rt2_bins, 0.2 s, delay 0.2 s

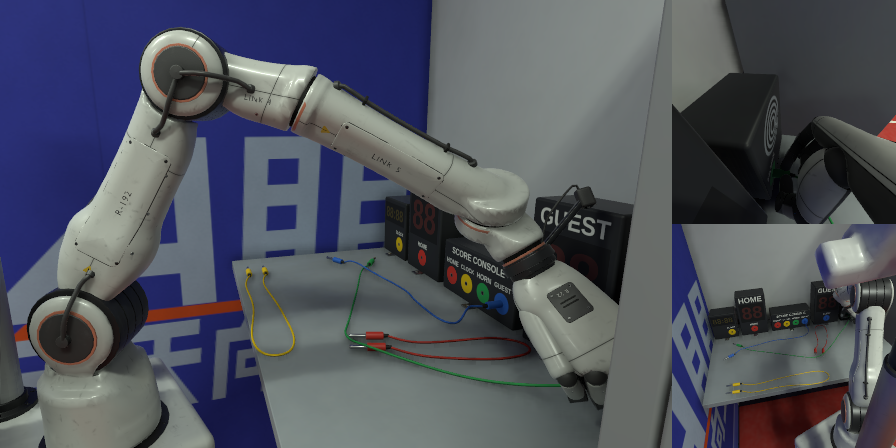R 590 -473 33, 54 -12 -84, -46 -87 -17, 0, tips 19 52 153, 26 79 157, 9 63 89, -14 61 80, -31 60 72. Base. Camera -2 -652 363, 58 79 -22, 80 -59 0

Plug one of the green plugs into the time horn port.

0 123 129 127 128 128 128 254 128 128 128 128 128 128 128 128 128 128 128 128 128 128 128 128 128 128
